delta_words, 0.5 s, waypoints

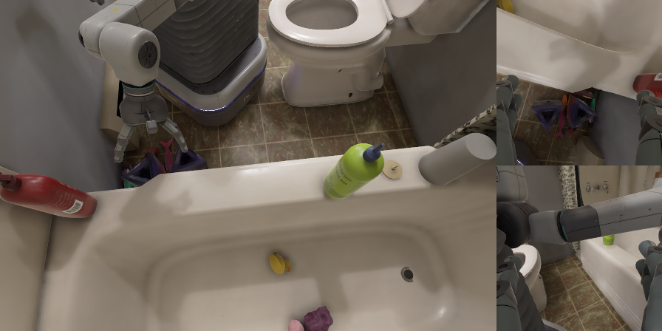R -313 399 624, 94 13 -30, -31 2 -95, 126, tips 0 -75 146, 12 74 147, -12 74 147. L -229 570 258, -10 90 -42, -90 -26 -34, 126, tips 0 75 146, 12 -74 147, -12 -74 147. Camera 744, 0 93 36, 100 0 0

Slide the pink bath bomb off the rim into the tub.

done
